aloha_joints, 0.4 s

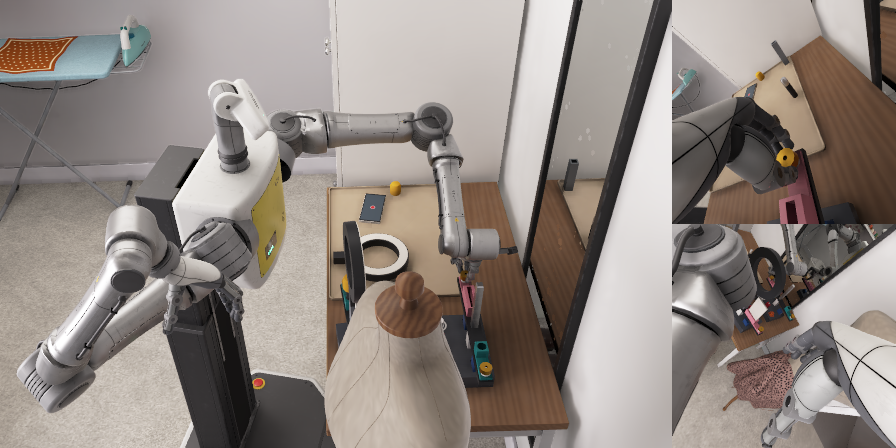R joints 125 147 -66 126 -47 113 158, 129 -427 570, -3 -22 -97, 76 63 -17, 104, tips 9 -10 133, 25 112 135, 7 113 135, -11 113 131. L joints 82 39 -97 98 92 -100 -170, 593 197 152, 1 -1 -100, 41 -91 2, 23, tips 15 -31 134, 26 -69 135, 7 -71 135, -12 -47 60. Torso joints 797. Base. Camera 588 -1190 1515, -19 73 -65, 98 22 -4
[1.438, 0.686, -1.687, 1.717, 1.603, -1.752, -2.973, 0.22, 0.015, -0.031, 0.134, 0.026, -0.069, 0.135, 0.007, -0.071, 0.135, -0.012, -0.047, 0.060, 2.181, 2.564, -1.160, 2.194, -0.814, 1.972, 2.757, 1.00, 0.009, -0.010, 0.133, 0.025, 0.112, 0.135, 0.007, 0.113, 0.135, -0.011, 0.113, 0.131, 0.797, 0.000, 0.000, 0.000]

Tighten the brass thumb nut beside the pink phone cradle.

[1.425, 0.676, -1.633, 1.585, 1.787, -1.759, -2.766, 0.25, 0.015, -0.029, 0.134, 0.026, -0.071, 0.135, 0.007, -0.072, 0.135, -0.011, -0.046, 0.061, 2.177, 2.556, -1.152, 2.187, -0.810, 1.975, 2.762, 1.00, 0.009, -0.010, 0.133, 0.025, 0.112, 0.135, 0.007, 0.113, 0.135, -0.011, 0.113, 0.131, 0.794, 0.000, 0.000, 0.000]
